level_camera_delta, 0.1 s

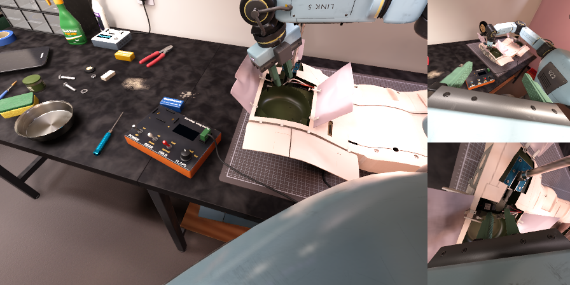R 183 327 495, 45 89 10, 81 -45 37, 25. L -333 49 208, 88 30 37, 41 -6 -91, 110. Camera 1322, 0 77 64, 100 0 0

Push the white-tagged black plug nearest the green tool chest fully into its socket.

R501503503508501501500 L500500500
